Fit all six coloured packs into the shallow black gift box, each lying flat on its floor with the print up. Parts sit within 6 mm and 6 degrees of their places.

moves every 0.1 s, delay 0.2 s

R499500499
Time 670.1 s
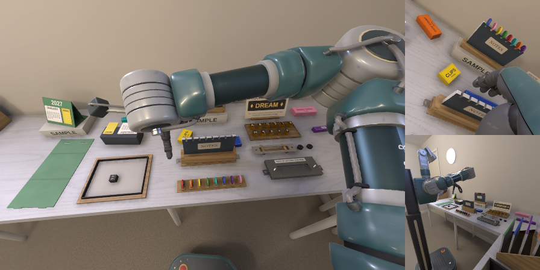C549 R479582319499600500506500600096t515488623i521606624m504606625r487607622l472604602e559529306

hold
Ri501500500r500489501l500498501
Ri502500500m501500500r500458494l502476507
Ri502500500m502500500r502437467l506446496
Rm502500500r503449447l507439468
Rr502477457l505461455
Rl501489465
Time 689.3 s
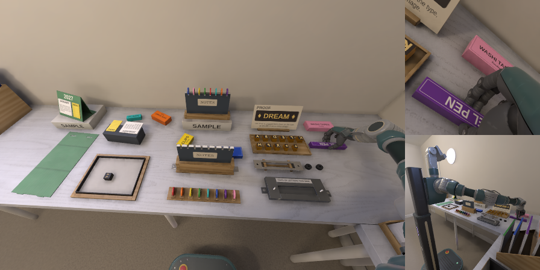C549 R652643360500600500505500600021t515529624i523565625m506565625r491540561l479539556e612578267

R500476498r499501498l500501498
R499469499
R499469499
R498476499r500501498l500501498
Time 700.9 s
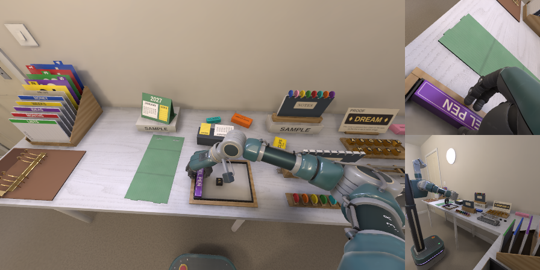C549 R497640320498600501400498506031t514524624i524570625m506570625r490542558l478541552e594590284

R506469534500513500500
R509474547500519499500t500499500r500500502l500500502
R511481556500523499500
R512486561500526499500r500500502e490489513
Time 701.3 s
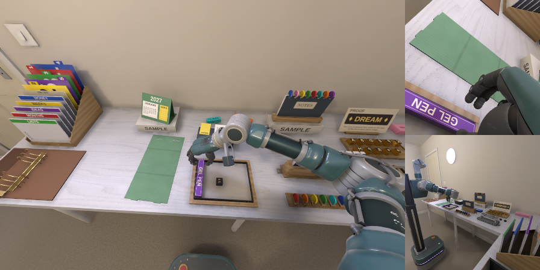C549 R499628330498600501402498520037t515521624i524573625m506573625r490541562l478540556e595585287

R512489563500528499500r500500502l500500502e487489515
R512491563500529499500e483492516
R512493562500530499500e480493517
R512494563501530499500r500499501l501499501e477491518
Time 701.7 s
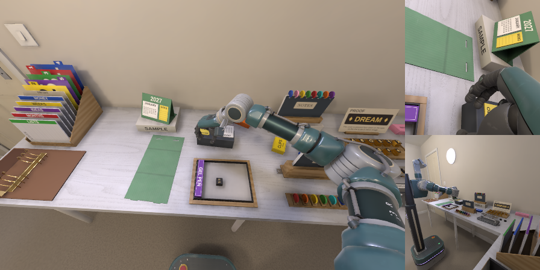C549 R505622355500600501416500555037t515521624i524573625m506573625r490541565l478540559e590581292

R512496563501530499500
R512498563501528499500
R512504560501526499500
R511512555501523500500
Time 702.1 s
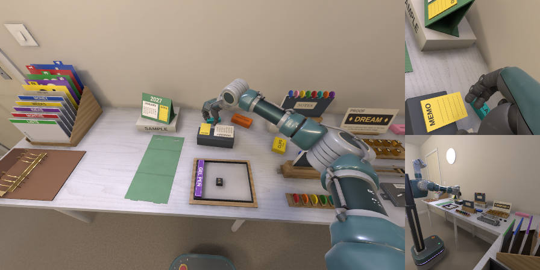C549 R510620381500600500447501584037t515521624i524573625m506573625r490540566l479539560e580577300

R509521545501519500500
R507529533501515499500
R504531519501510499500
R501527508501506499500
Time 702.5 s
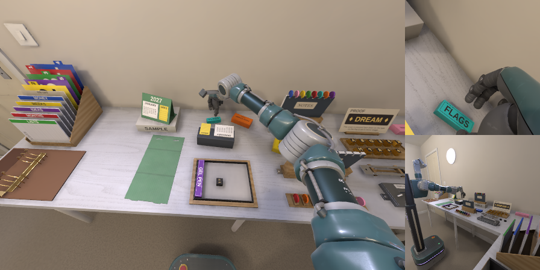C549 R515626403500600499474501597037t515521624i524573625m506573625r490540566l479539560e564577307

R499517502
R499508499
hold
hold
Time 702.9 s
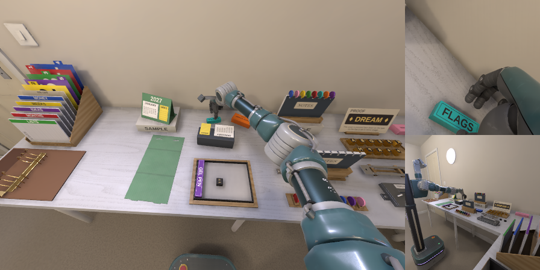C549 R516635407500600499482501598037t515521624i524573625m506573625r490540566l479539560e556580308

hold
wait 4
R499505497
R499512497t500503500i500498500m500498500
R499516497t500505500i500496500m500496500
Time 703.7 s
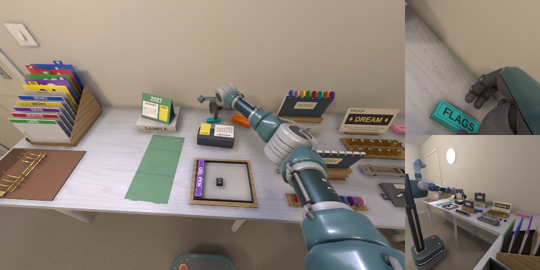C549 R516635407500600500482500598037t515521624i524573625m506573625r490540566l479539560e556580308

R499514498t500505500i500496500
R499510498t500505500i500496500m501496500
R500506498t500504500i500496500m501496500
Rt500504500i500496500m500496500
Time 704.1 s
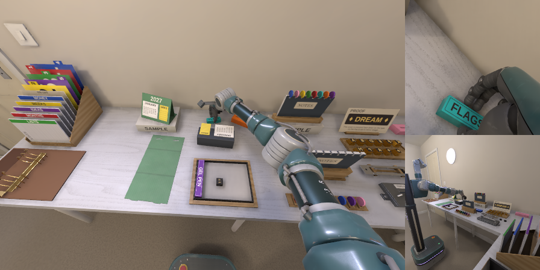C549 R516642406500600500482500598029t515525624i524569625m506569625r490540566l479539560e555583307

Rt500504500i500496500m500496500
Rt500502499i500499500m500499500
Rt500508498i499497499m500497499r500501498l500501498
Rt501514496i499495498m499495498r500500497l501500497
Rt501516495i499493498m499494497l501500497
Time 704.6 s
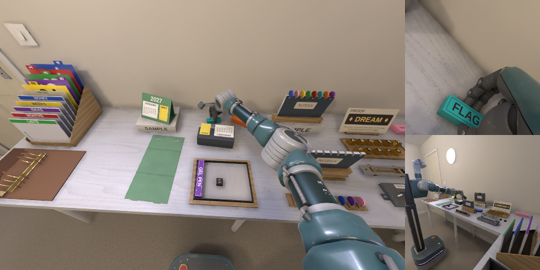C549 R516643406500600500482500598023t515528625i524566626m507566625r490540566l479539560e554584307

R499497499i499493498m500493497r500500497l501500497
R499487498t501514496i499492498r500500497e503492502
R499474497500501500500l500500497
R499460492500502500500r500500497
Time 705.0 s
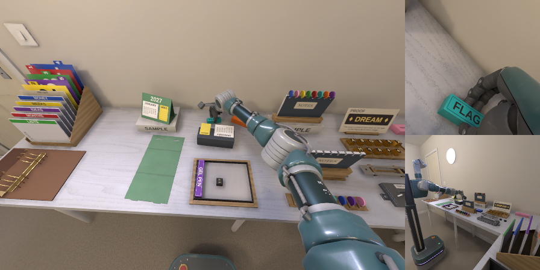C549 R516643406501600500482500598021t515530624i523566625m506566625r491540563l479539557e554583307

R498452487500502501500
R498454480500502500500m499493498r499501497l500501498
R498462474500503500500
R497472465500504500500e529490492
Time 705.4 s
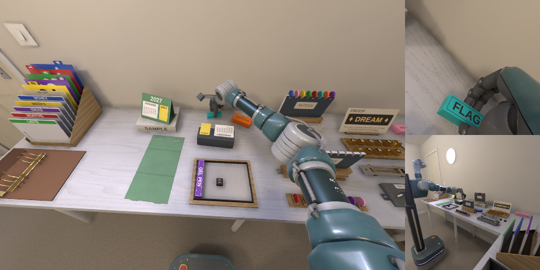C549 R516628403500600500484500599021t515530624i523566625m507566625r491540559l479539554e562578307

R497480457500504500500r500501499l500501499
R496491447499504500500
R495499441499504500500
R495508437499505500500r500501499l500501499
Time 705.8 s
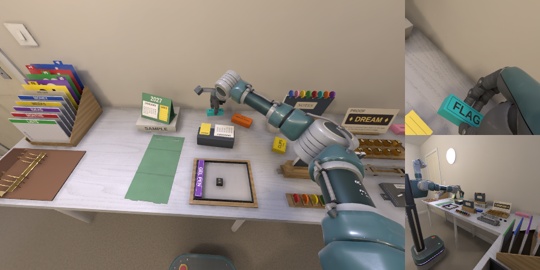C549 R515616390500600501489499599021t515530624i523566625m506566625r490541557l479540552e574574304

R495514436499506500500e523510483
R494518435499506500500
R494520435499505499500
R495522435498505499500
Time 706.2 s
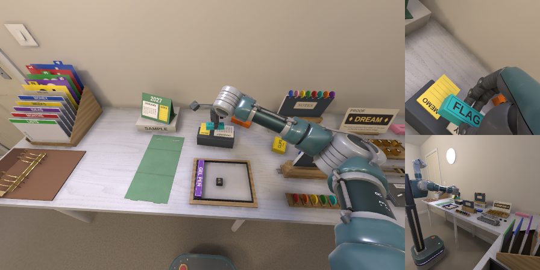C549 R514618366500600501496499600021t515530624i523566625m506566625r490542556l478542551e585577297

R495522436498505500500e509515487
R495520440499504500500
R495519447
R496517462499501500500
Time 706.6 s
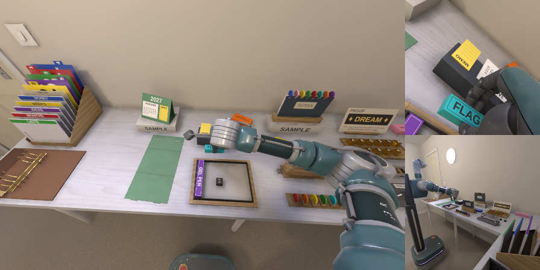C549 R512626340500600500504500600021t515530624i523566625m506566625r490542556l478542551e590584291

R497514477499501500500
R498509490
R498503496
hold
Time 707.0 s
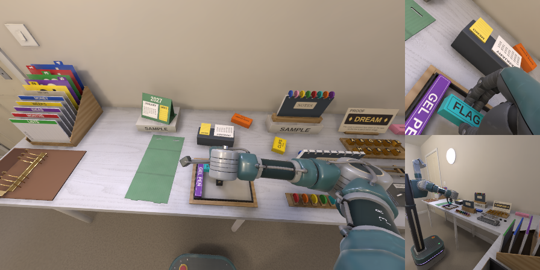C549 R511633324500600500507500600021t515530624i523566625m506565625r490542556l478542551e591590287

hold
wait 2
R499500500
hold
R499500500
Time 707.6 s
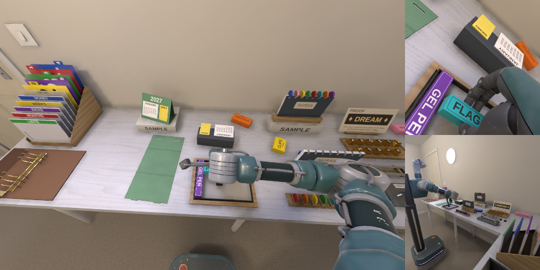C549 R511634323500600500506500600021t515530624i523566625m506565625r490542556l478542551e591590287

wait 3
R500499497501499499500
R501500496502499499500t500514496r500501499
R501502496502499499500
R500505498
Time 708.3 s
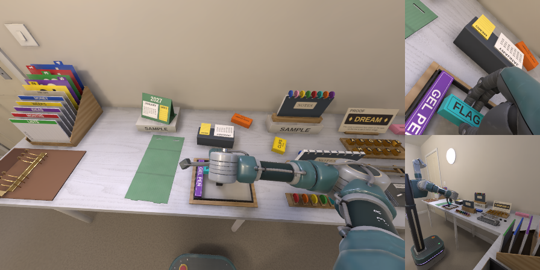C549 R511634323500600500506500600021t515530624i523566625m506565625r490542556l478542551e591590287

R499506499
R499506500
R499506499
R499506499
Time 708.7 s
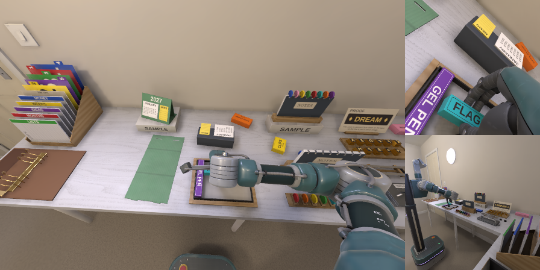C549 R511636322501600502505498600021t515530624i523565625m506566625r490543556l478542551e592591286

R498506499
R498506499
R498506498
R498506498
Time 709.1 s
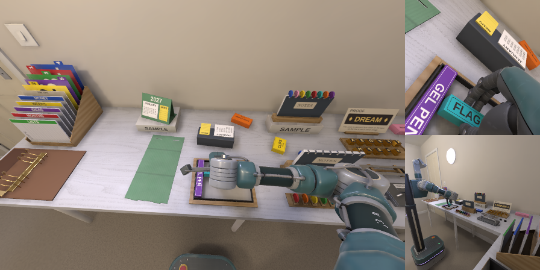C549 R511638322501600502505498600021t515530624i523565625m506566625r490543556l478542551e591592286

R498505499
R498504499
R498503499m500492497e501498501
hold
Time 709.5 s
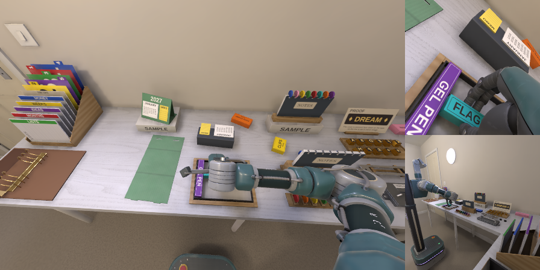C549 R511641322501600502505498600021t515530624i523565625m506566625r490543556l478542551e591594285

R499500499
hold
hold
hold
R499501499t501507498i500496499m500496498
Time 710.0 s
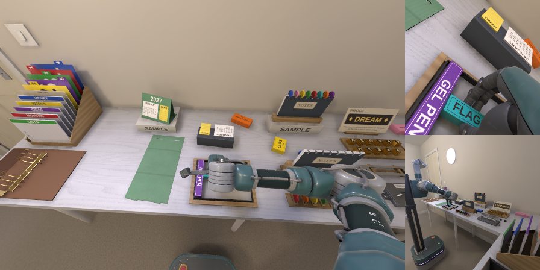C549 R510642322501600502505498600021t515530624i523565625m506566625r490543556l478542551e591593285

Rt500501500i500499500m500499500
R499500499t500499500i500501500m500501500
Rt500499500i500502500m500502500
R499498499t500499500i500503500m500503500
R499496499t500498500i500503500m500503500
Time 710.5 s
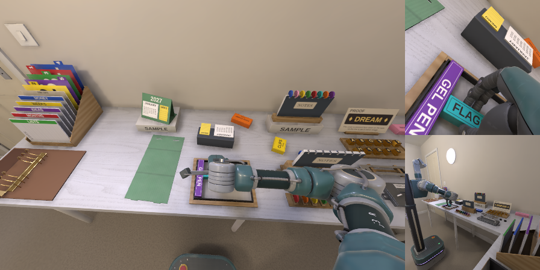C549 R510642322501600502505498600024t515528624i524566625m507567625r490543556l478542551e591593285

R500488500t500495500i500504500m500504500r500499504l500499503
R503480501500498500500t500496500i500502500m500501500r500499503
R512473506500495500500t500492500i500506500m500506500r500498507l501498506
R523472510500491500500t501488500i500511500m500511500r500499504l500499503
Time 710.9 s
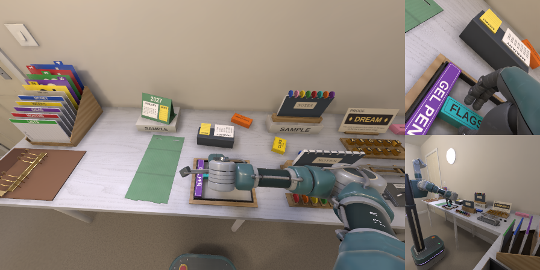C549 R511639322501600502505498600031t514524624i524570625m507571625r490542558l478541552e591593286

R537476517500487500500t501485500i500515500m500515500l500500503
R548482522500483500500r500500502l500500502e547464460
R554489525500479500500e544464454
R554494525499477501500r500500502
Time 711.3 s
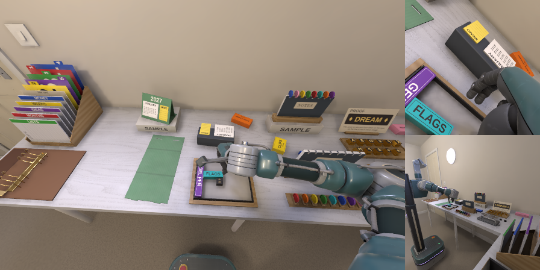C549 R522629327501600501490499599057t515511624i524583625m507583625r490541562l478540557e601583280

R550498523499477501500t500499500r500500502l501500501
R546499522500479500500
R542500520501480500500
R540500519501480500500l500499501
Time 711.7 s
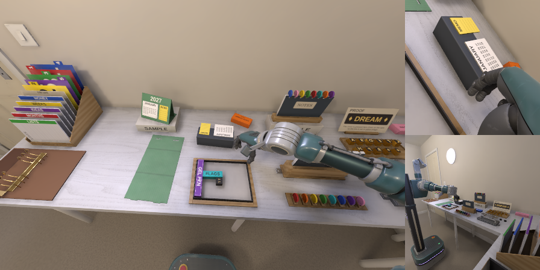C549 R544626337500600500460500591064t515507624i524586625m507586625r490541565l479540558e616571263

R540500518500481500500
R540499518500481500500
R542499519500480500500
R544500521500480500500
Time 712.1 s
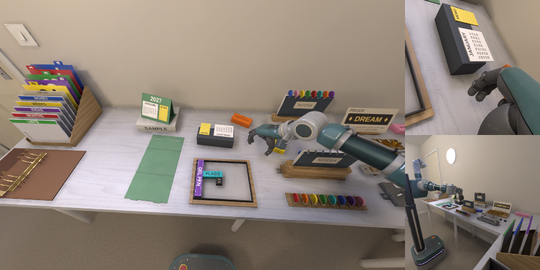C549 R561626345500600500437500577065t515507624i524586625m507586625r490541565l479539559e618567258

R548502523500480500500
R550505523500480500500e486507527
R544510520500483499500
R535514516500488499500
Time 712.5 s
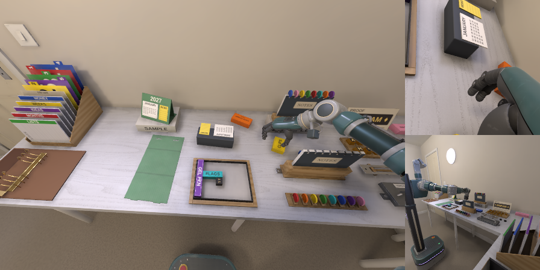C549 R580627354499600500418499557065t515507624i524587625m507586625r490541565l479539560e616569263

R521517509500493499500
R510516503501496499500
R502509500
R500503499
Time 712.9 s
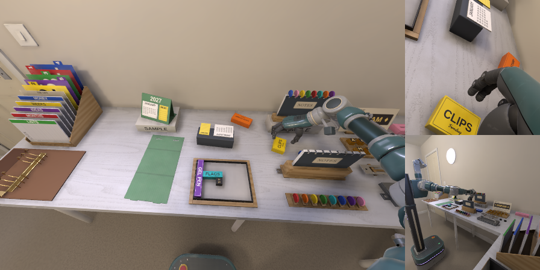C549 R593633360499600499410500543065t515507624i524587625m507586625r490541565l479539560e610573273

hold
hold
R498505500499502500500
R497511501499503500500t500503500i500497500m500497500
R497515500500503500500t500506500i500495500m500495500
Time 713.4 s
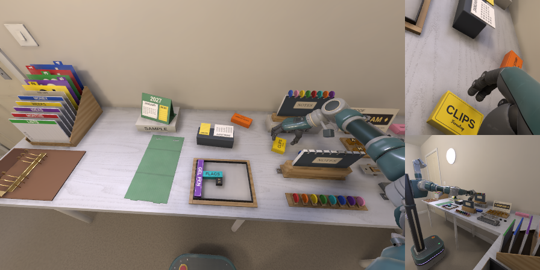C549 R594635360500600500409500542065t515507624i524587625m507586625r490541565l479539560e609574273

R498514499i500495500
R499510499t500505500i500495500m500495500
R499505499t500504500i500495500m500495500
R499501499t500504500i500495500m500495500
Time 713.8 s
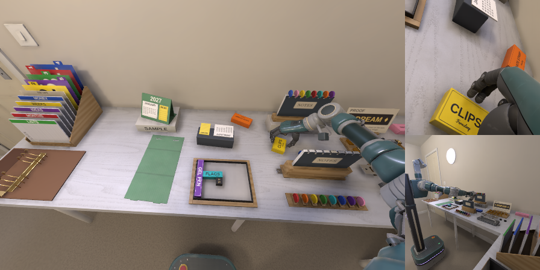C549 R593640361500600500411500546056t515512624i524582625m507582625r490541565l479539560e608576274

R499500499t500499500i500500501m499500500
Rt500506500i500498500m500498500l500500499
Rt500512499i500495500m500495499r500500497l501500498
Rt501517498i499492499m500493499l501500497
Rt501515498m500493498
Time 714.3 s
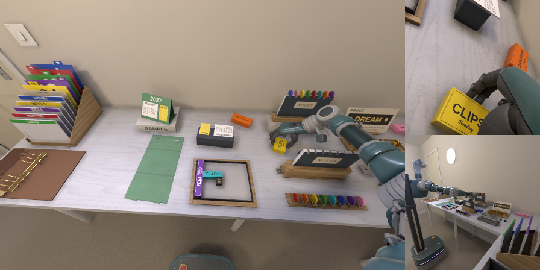C549 R593642361500600500411500546050t515514624i524579626m506579625r490541565l479539559e608577274

R499497499t501516497i499491498m500491498r500500497l501500497
R499489499
R498479498r499500497l500501498
R493470495500499499500r499500497l500500498e507485496
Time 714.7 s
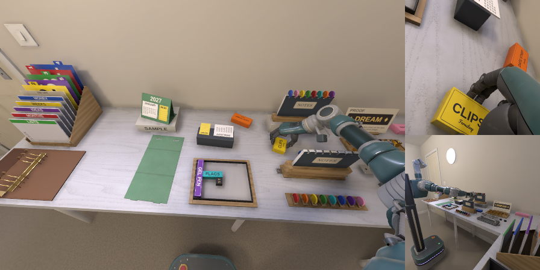C549 R593642361500600500411500546047t515516624i523578625m507578625r491541561l479539556e608577274

R485468491500498500500
R470473482500497500500r500501497l500501498
R455482473499495500500
R445491466499493500500
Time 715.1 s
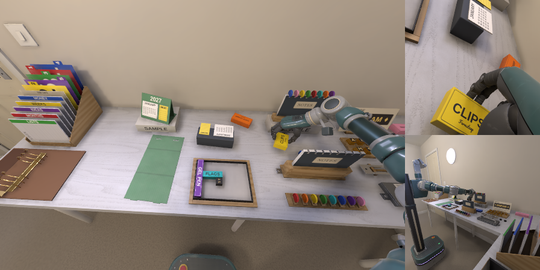C549 R589630359500600500410500544047t515515624i524577625m507578625r490540558l479539553e611572271

R441498464500492501500r500501499l500501499
R440502462500492501500e505498490
R439502463500491500500
R439501463500491500500r500501499l500501499
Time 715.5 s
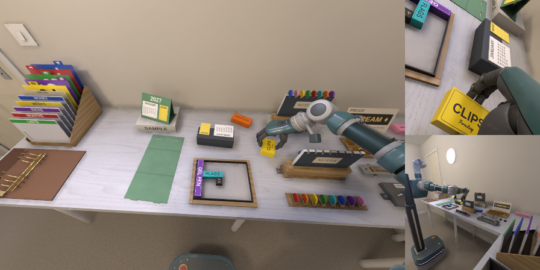C549 R567628345500600500406500535047t515515624i524577625m507578625r490542557l478541552e615570264

R439502463499490501500
R440502462499491501500
R440503463500491501500e492505514
R439503463500492500500
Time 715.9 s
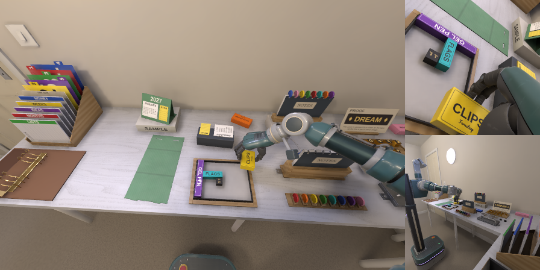C549 R543629331500600499403501522047t515515624i524577625m507578625r490543556l478542551e615571264

R440502463500492500500
R445502466500493501500
R453504470500495501500
R466506479
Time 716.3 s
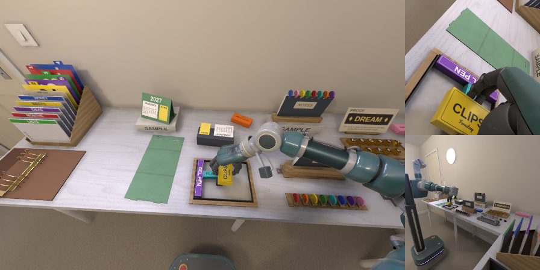C549 R518630316501600499401501511047t515515624i524577625m507578625r490543556l478542551e611573272

R479507487500499500500
R491505494
R497502497
hold
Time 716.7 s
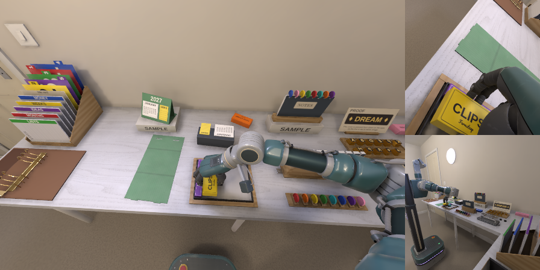C549 R506633308500600499400500507047t515515624i524577625m507578625r490543556l478542551e605578278

hold
R500500500501499500500
R501500501502499501500
R501502501
R500504500
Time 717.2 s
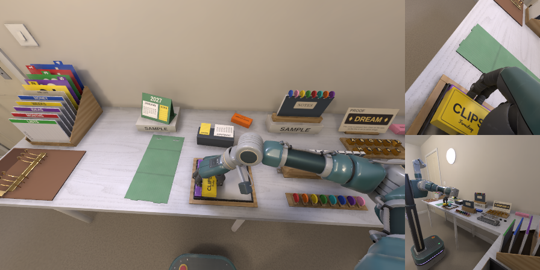C549 R506633308500600500400500507047t515515624i524577625m507578625r490543556l478542551e605578279

R499506499
R498506499
R498506500
R499506501e499499501
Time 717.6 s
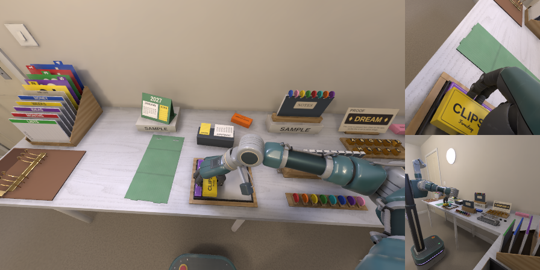C549 R506634309499600501400499506047t515515624i524577625m507578625r490543556l478542551e605579278

R499506501
R498505501
R498506500
R499505499
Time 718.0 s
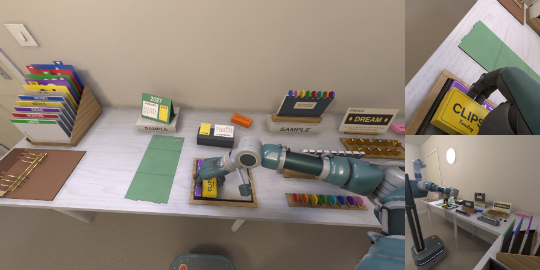C549 R506637309499600501400499506047t515515624i524577625m507578625r490543556l478542551e605579278

hold
R499501498
hold
hold
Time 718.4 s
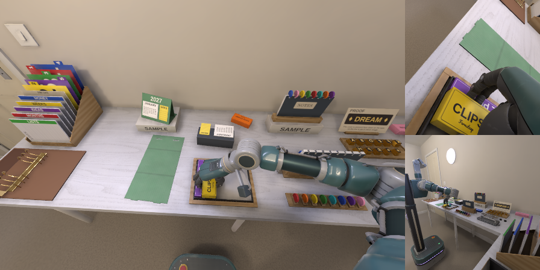C549 R506639309499600501400499506047t515515624i524577625m507578625r490543556l478542551e604580278

hold
Rt500509499i500496500m500496499
Rt500501500i500500501m500499500
Rt500499500i500501500m500501500
Rt500499500i500502500m500502500
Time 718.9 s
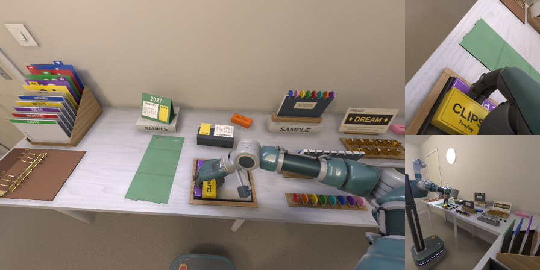C549 R506640309499600501400499506048t515515624i524578625m507578625r490543556l478542551e604580278

R499501499t500499500i500503500m500502500
Rt500498500i500503500m500503500
Rt500497500i500504500m500503500
Rt500498500m500503500
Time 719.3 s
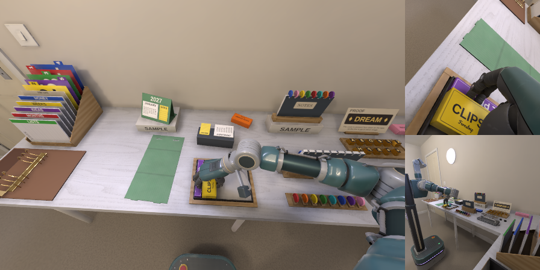C549 R506640309499600501400499506052t515512624i524579625m507580625r490543556l478542551e604580278

Ri500503500m500503500
hold
R500496500t500498500i500505500m500505500r500498502l500499501
R503489501i500506500r500498506l501498505
R512483507i500502500m500502500r500499505l500499504
R526483516i500499500m500499500r500499503l500500504
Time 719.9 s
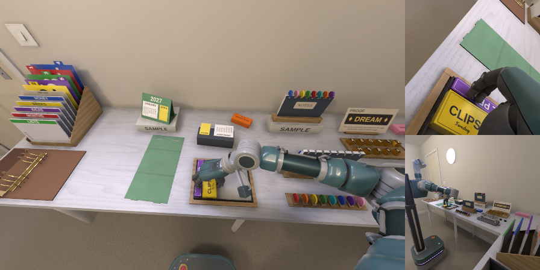C549 R506639309499600501400499506059t515510624i524584625m507584625r490542556l478542551e604580278

R541488525r500500502l500499504
R551492531r500500502l501499504
R556495534i500499500r500500502l501499503
R557496535r500500502
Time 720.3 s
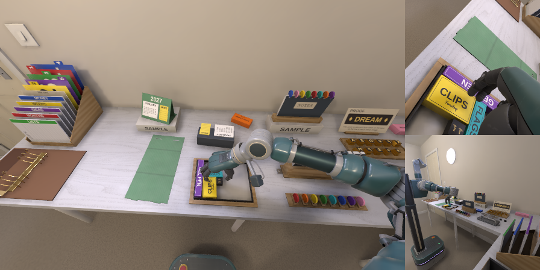C549 R516633315499600501400499506062t515509624i524586625m507586625r490540561l478540556e609576274

R558497534500500499500r500500502e507493490
R558497532r500500502e504493495
R560497530500501499500r500500502e503495496
R561497528500503499500e502498497
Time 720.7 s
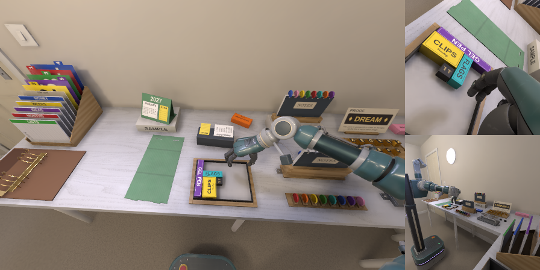C549 R540631329499600501400499507062t515509624i524585625m507586625r490540564l479539559e613573267

R562497525499509499500e503497495
R563496521499518499500e505496492
R565496517498526500500e508493485
R566496513497532500500
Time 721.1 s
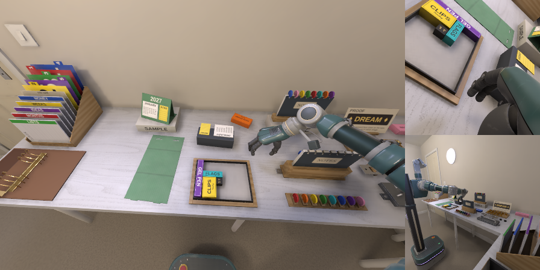C549 R566630341499600500401499512062t515509624i524585625m507585625r490540566l479539559e614571265

R566497510497536500500
R566496506497538501500
R566496503498539501500
R566496500498539502500
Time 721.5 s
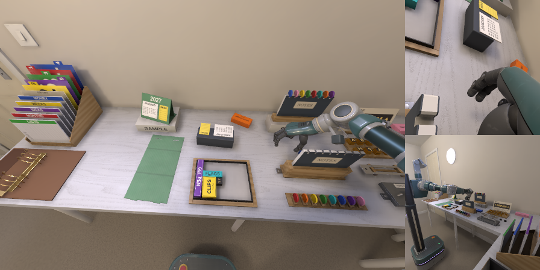C549 R593629347497600497415500553062t515509624i524585625m507585625r490540566l479539559e618568259

R566497498498538502500
R567497497498537502500e503493489
R566497497499534502500
R563498497500529502500
